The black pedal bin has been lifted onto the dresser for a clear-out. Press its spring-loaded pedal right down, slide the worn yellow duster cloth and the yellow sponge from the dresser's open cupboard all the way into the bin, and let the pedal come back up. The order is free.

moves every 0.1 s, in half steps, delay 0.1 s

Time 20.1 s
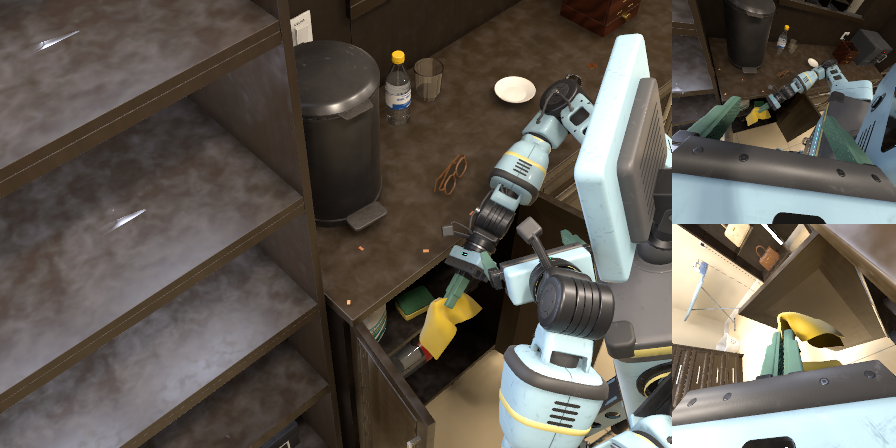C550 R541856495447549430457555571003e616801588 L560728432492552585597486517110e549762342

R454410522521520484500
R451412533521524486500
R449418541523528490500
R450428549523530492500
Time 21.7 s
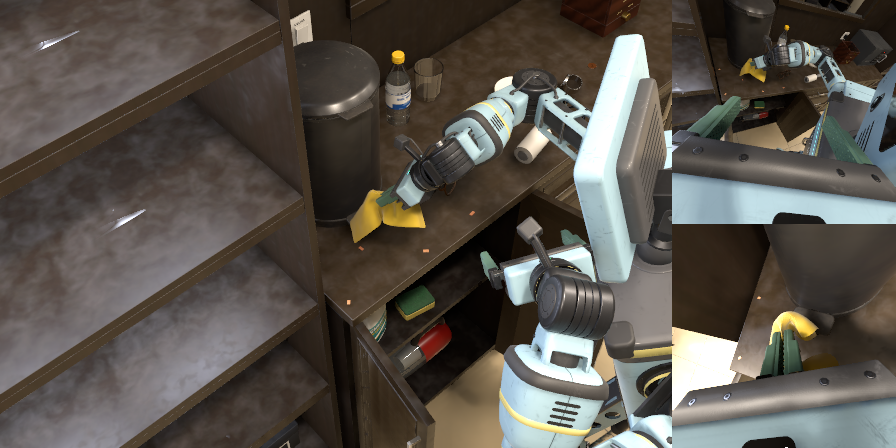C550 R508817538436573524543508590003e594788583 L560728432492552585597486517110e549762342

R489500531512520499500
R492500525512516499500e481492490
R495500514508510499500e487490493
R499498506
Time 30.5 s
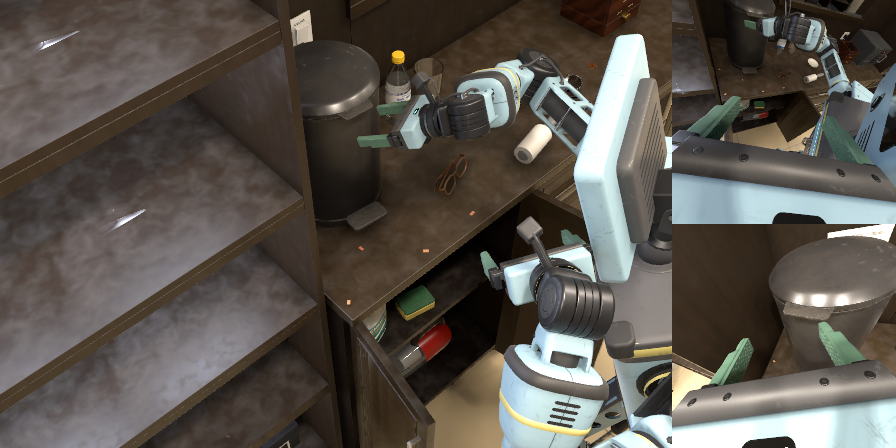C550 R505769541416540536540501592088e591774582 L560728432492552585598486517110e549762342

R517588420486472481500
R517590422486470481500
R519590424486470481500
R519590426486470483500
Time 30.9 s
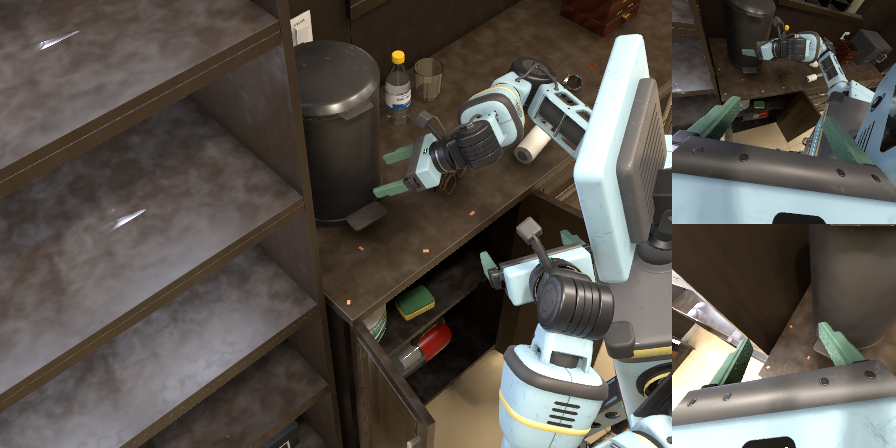C550 R510788524417554514521506598088e590780581 L559728432492552585597486517110e549762342

R520592428487470485500
R522594432489472485503e500530498
R524594438489472487500e504530500
R525594440487472489500
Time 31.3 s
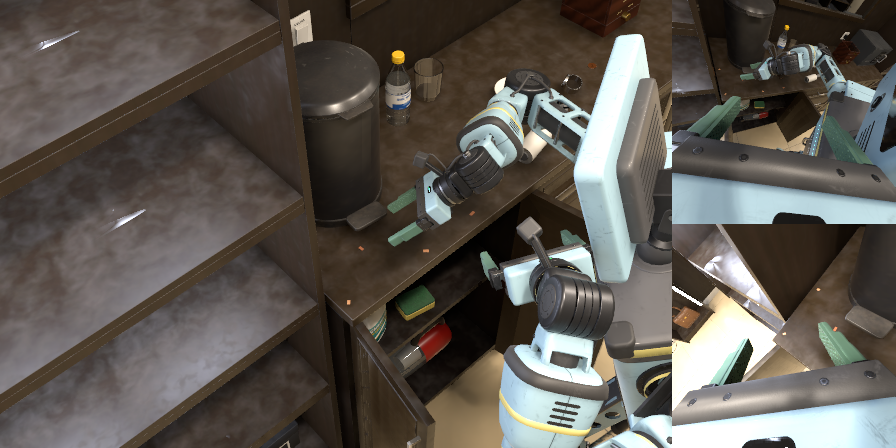C550 R514808508424564492501514599091e589787581 L560728432492552585597486517110e549762342

R525598446485474491500
R524598452485476493504
R524602460485480493500
R525602464484482495500
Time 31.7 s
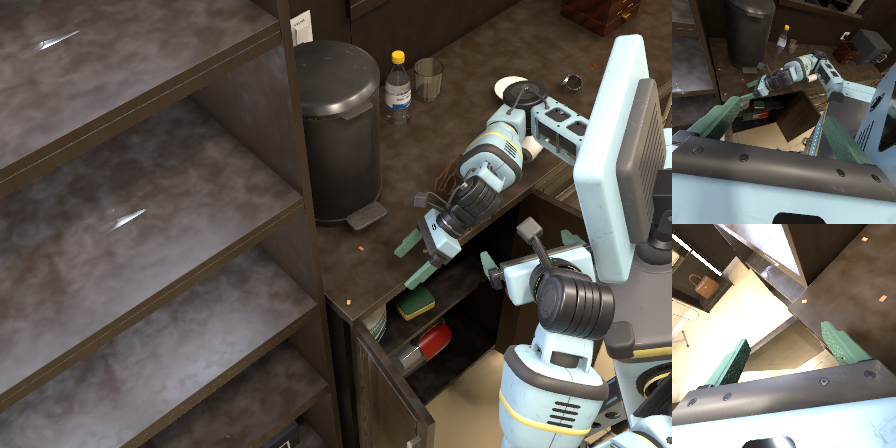C550 R519830496432567471483524595095e591796581 L560728432492552585597486517110e548762342

R526604472484486497500
R524604480484490499503
R521604486486496501500
R519606490488502503500
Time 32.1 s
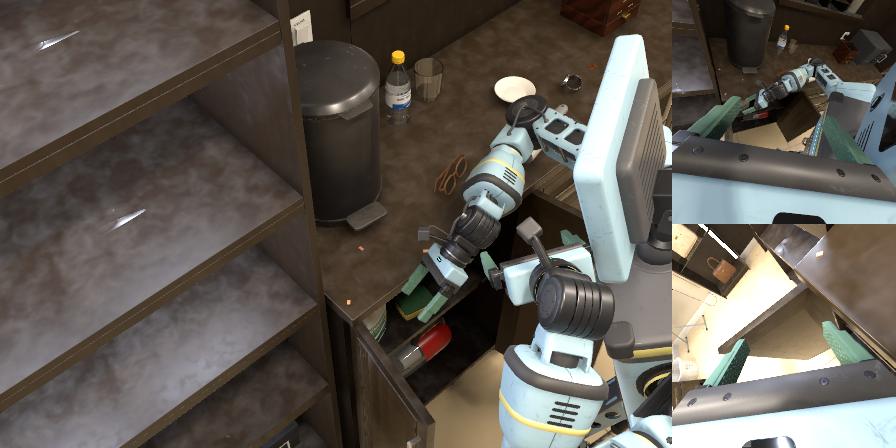C550 R524852489437564456474536590098e596807580 L560728432492552585597486517110e548762342

R515608493494508505500
R512608495498514504503
R508608499504520504500
R507608505509524505500
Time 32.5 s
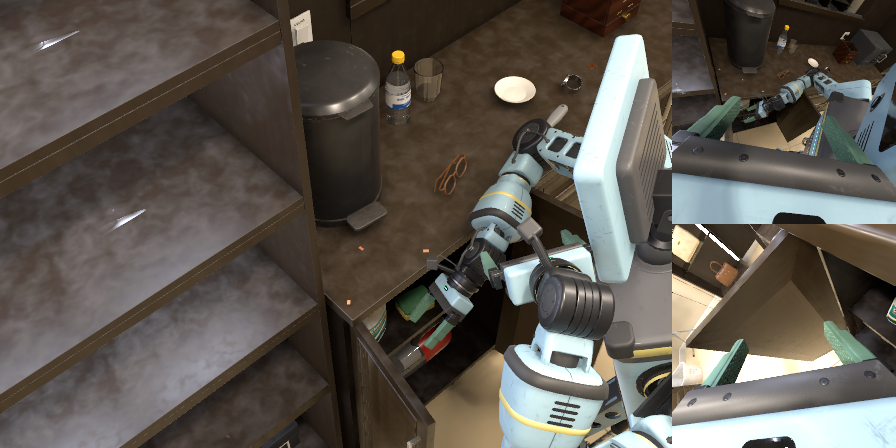C550 R527876487433560456477540589101e602822575 L560728432492552585597486517110e548762342

R505606510512528503500
R505604514516532501504
R504596522518534500500
R503588528518534498500
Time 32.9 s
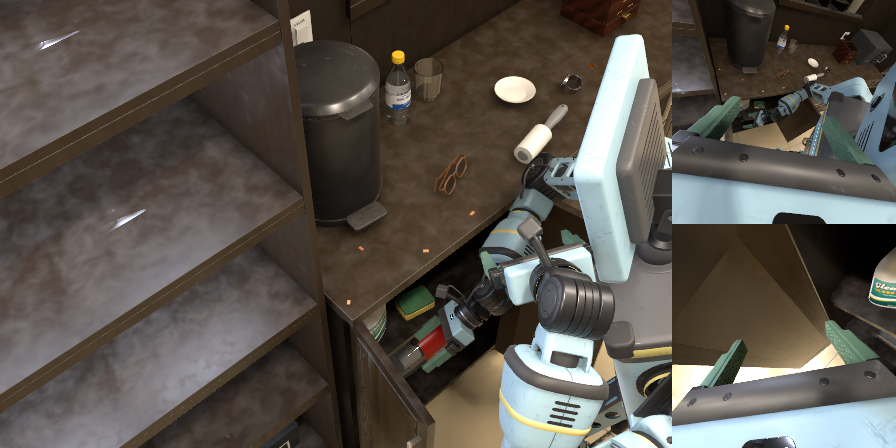C550 R528899489426562475495532595105e608839564 L560728432492552585597486517110e548762342

R503580534518536494500
R503572538517536492503
R504566546515536493500
R507560554513534493500e497520462
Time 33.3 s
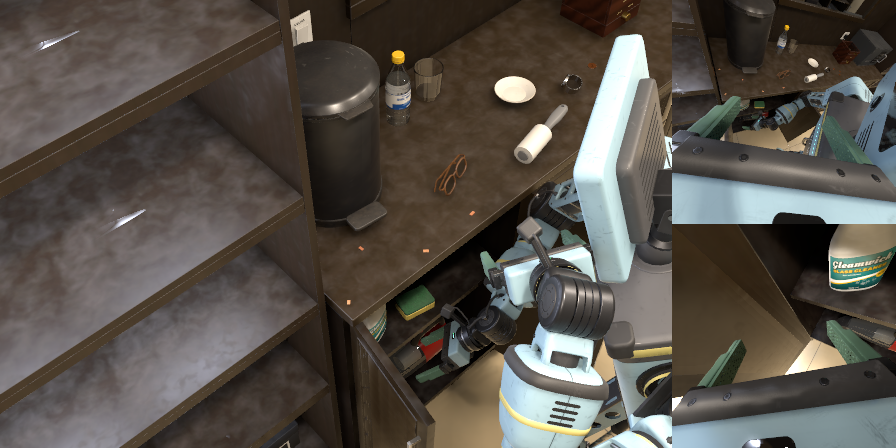C550 R529917496425566503521519596108e611849552 L560728432492552585597486517110e548762342

R508554562511534491500
R506548568509536491500
R509544576509536491500
R510538583507536491500
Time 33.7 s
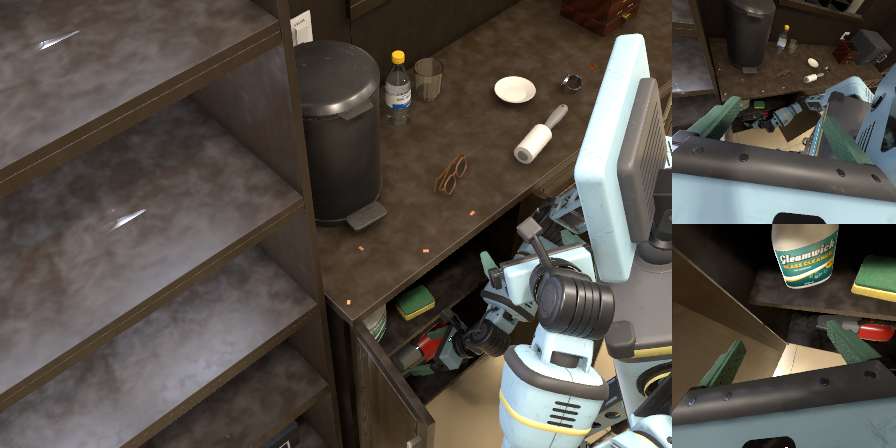C550 R531930509433569528546509588108e610853545 L560728432492552585597486517110e549762342

R510530593505538491500
R511524599503538494500
R509518602504534496500
R509512600504530496500
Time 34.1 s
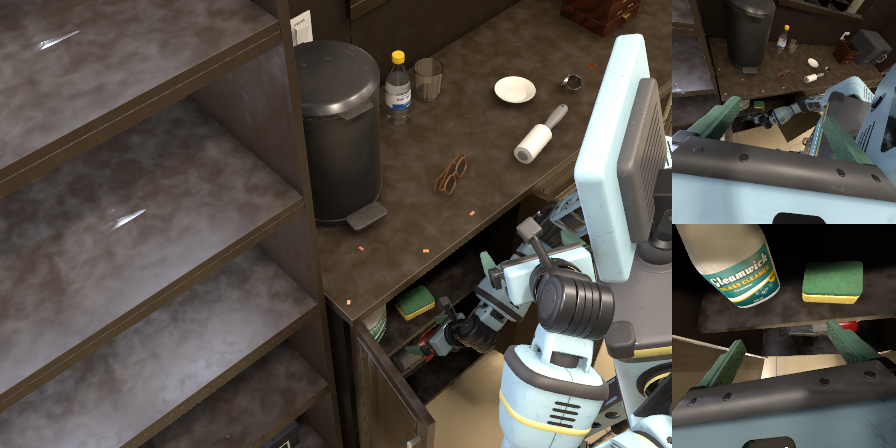C550 R533937529448571547569503572108e610854544 L560728432492552585597486517110e549762342

R508504588502526498500
R507502578502524500500
R508500564502518500500
R504498548500512500500
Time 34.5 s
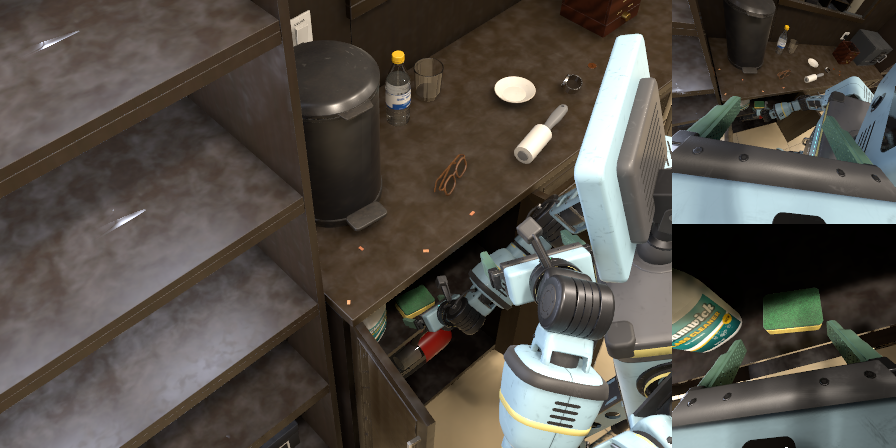C550 R535938549460571558583500556108e610852547 L560728432492552585597486517110e549762342

R503500528500508500500
R501500510
hold
hold
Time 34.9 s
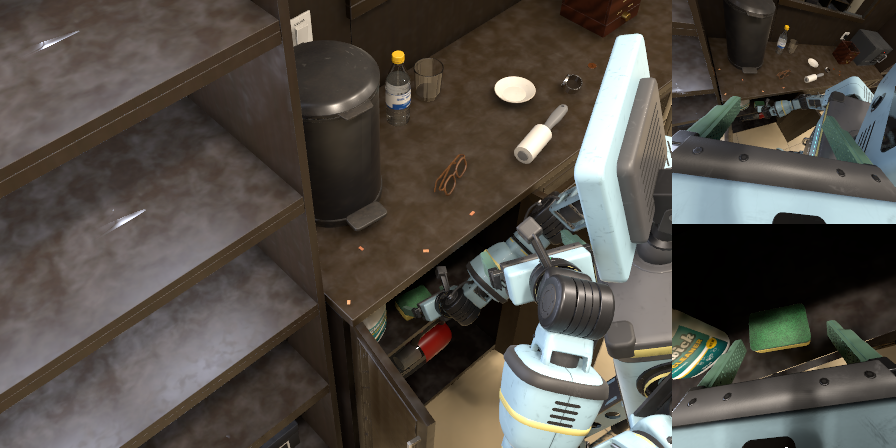C550 R536938555464571561586500551108e610851548 L560728432492552585597486517110e549762342

R493514509
R488528517
R488532519
R489532515
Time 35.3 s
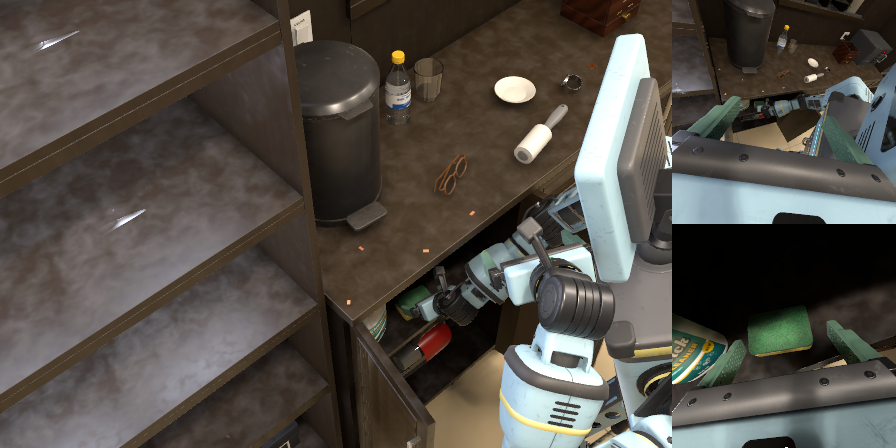C550 R534941558464571561586500551108e608852546 L560728432492552585597486517110e549762342

R489528515
R493524513
R495524512
R495524511500502498500
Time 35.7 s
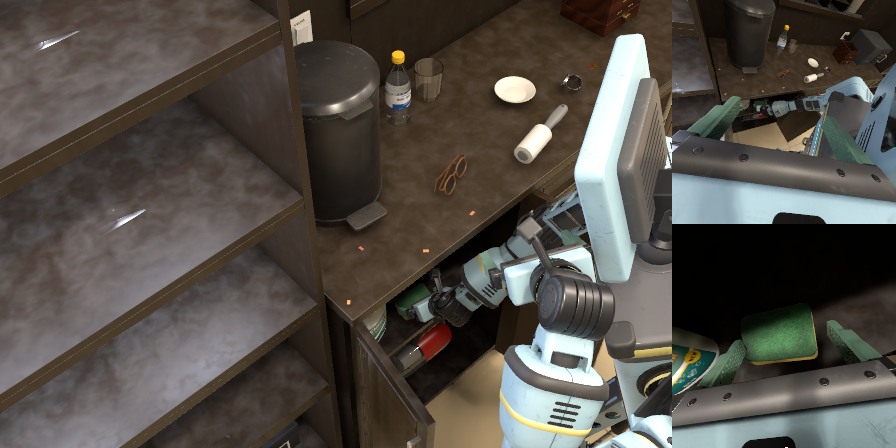C550 R532947561463571560586501551109e604853541 L560728432492552585597486517110e549762342

hold
R500506504
hold
R500500500500500500466
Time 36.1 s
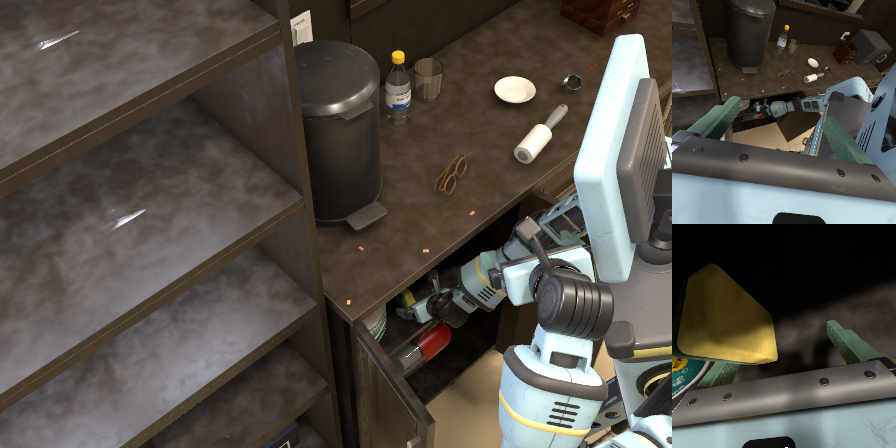C550 R531950562464571561586500550108e601853538 L559728432492552585597486517110e549762342

hold
hold
hold
hold
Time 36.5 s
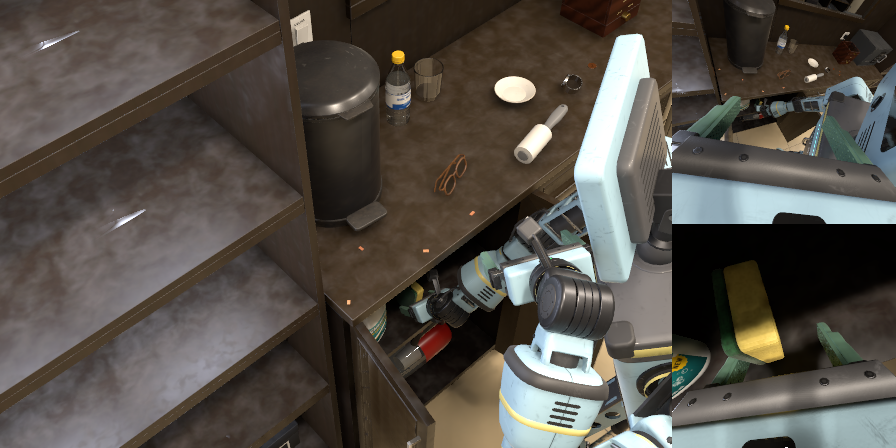C550 R531950562464571561586500551077e601853538 L560728432492552585597486517110e549762342

hold
hold
hold
R502478502502502502519
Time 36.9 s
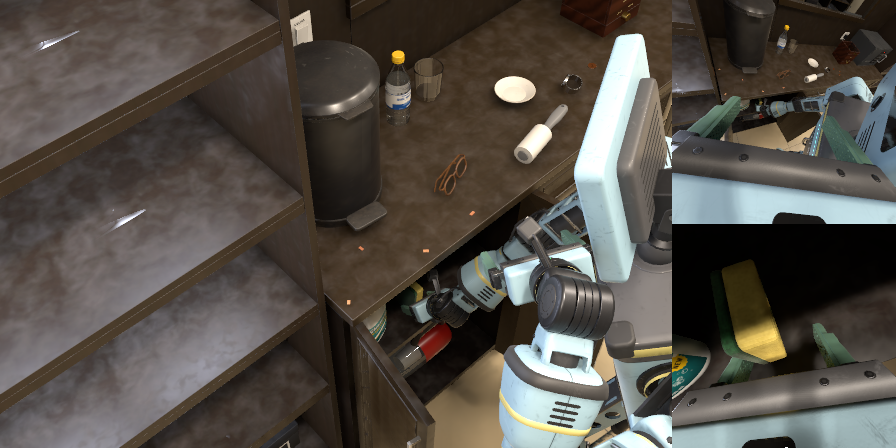C550 R531950562464571561586500550074e601853538 L560728432492552585597486517110e549762342

R509456505504504502536
R515444511502506500500
R519444512500508500500
R519454514500512500500
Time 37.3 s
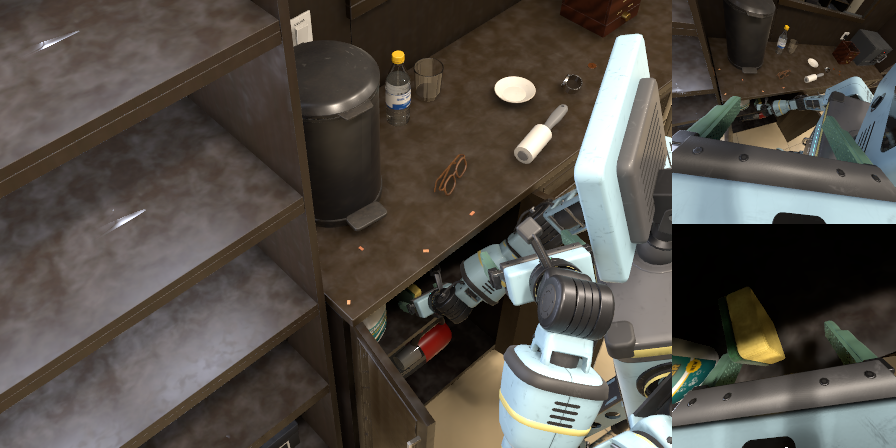C550 R533942563466570563588500548110e606852545 L560728432492552585597486517110e549762342

R521468514502514500500
R528482518502512500500
R534492523500510500500e516490523
R530498521500508500500
